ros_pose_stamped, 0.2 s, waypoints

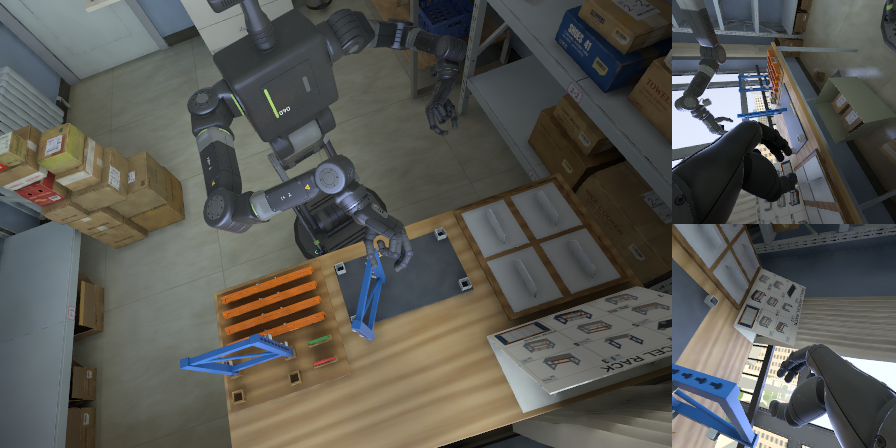R 641 -68 333, 58 -46 -67, 63 78 0, 34, tips 15 22 125, 24 71 125, 6 71 125, -10 40 66, -22 39 60. L 339 359 173, 77 0 -64, 0 100 0, 24, tips 15 -27 124, 24 -67 125, 6 -66 125, -10 -40 66, -21 -39 60. Base. Camera 886 -177 1069, -47 8 -88, 51 84 -19
right_pose: {position: {x: 0.6413, y: -0.0677, z: 0.3330}, orientation: {x: 0.306, y: 0.862, z: -0.134, w: 0.381}}
right_gripper: {position: 0.0338}
right_thumb: {thumb_x: 0.0152, thumb_y: 0.0224, thumb_z: 0.1248}
right_index: {index_x: 0.0239, index_y: 0.0711, index_z: 0.1250}
right_middle: {middle_x: 0.0063, middle_y: 0.0714, middle_z: 0.1253}
right_ring: {ring_x: -0.0097, ring_y: 0.0401, ring_z: 0.0660}
right_little: {little_x: -0.0215, little_y: 0.0389, little_z: 0.0596}
left_pose: {position: {x: 0.3394, y: 0.3594, z: 0.1732}, orientation: {x: -0.002, y: 0.906, z: 0.000, w: 0.423}}
left_gripper: {position: 0.0239}
left_thumb: {thumb_x: 0.0150, thumb_y: -0.0274, thumb_z: 0.1242}
left_index: {index_x: 0.0237, index_y: -0.0667, index_z: 0.1253}
left_middle: {middle_x: 0.0061, middle_y: -0.0660, middle_z: 0.1250}
left_ring: {ring_x: -0.0098, ring_y: -0.0401, ring_z: 0.0663}
left_little: {little_x: -0.0212, little_y: -0.0389, little_z: 0.0599}
base: {forward: 0.0000, left: 0.0000, turn_left: 0.000}

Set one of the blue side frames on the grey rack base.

right_pose: {position: {x: 0.6429, y: -0.1150, z: 0.3213}, orientation: {x: 0.339, y: 0.852, z: -0.148, w: 0.371}}
right_gripper: {position: 0.0337}
right_thumb: {thumb_x: 0.0153, thumb_y: 0.0225, thumb_z: 0.1248}
right_index: {index_x: 0.0239, index_y: 0.0712, index_z: 0.1249}
right_middle: {middle_x: 0.0062, middle_y: 0.0710, middle_z: 0.1255}
right_ring: {ring_x: -0.0098, ring_y: 0.0400, ring_z: 0.0660}
right_little: {little_x: -0.0212, little_y: 0.0389, little_z: 0.0593}
left_pose: {position: {x: 0.3393, y: 0.3599, z: 0.1731}, orientation: {x: -0.002, y: 0.906, z: 0.001, w: 0.423}}
left_gripper: {position: 0.0236}
left_thumb: {thumb_x: 0.0152, thumb_y: -0.0277, thumb_z: 0.1245}
left_index: {index_x: 0.0234, index_y: -0.0665, index_z: 0.1254}
left_middle: {middle_x: 0.0068, middle_y: -0.0660, middle_z: 0.1254}
left_ring: {ring_x: -0.0106, ring_y: -0.0402, ring_z: 0.0664}
left_little: {little_x: -0.0206, little_y: -0.0389, little_z: 0.0599}
base: {forward: 0.0001, left: 0.0001, turn_left: 0.000}
